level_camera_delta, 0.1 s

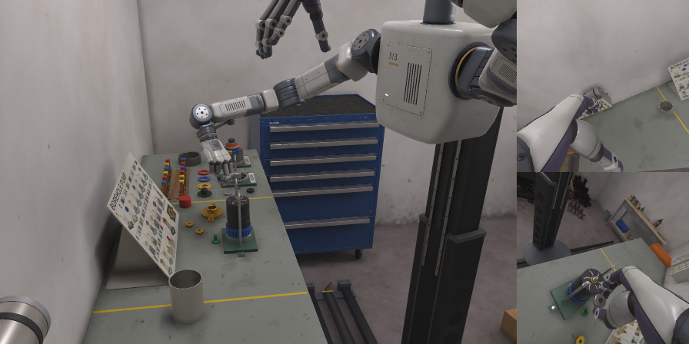R -124 584 1320, -1 100 0, 57 1 -82, 19, tips 15 29 124, 24 64 126, 7 63 125, -10 43 56, -22 42 51. L 59 92 760, 0 100 0, 93 0 38, 96, tips 15 12 123, 21 -106 124, 4 -106 125, -13 -107 122, -28 -104 102. Base. Camera 1589, 0 39 92, 100 1 0

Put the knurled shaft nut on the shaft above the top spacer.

R526482478501469499486t501511497i499493498m500495498r500500500l501500500 L500500500500500500500 B500500500
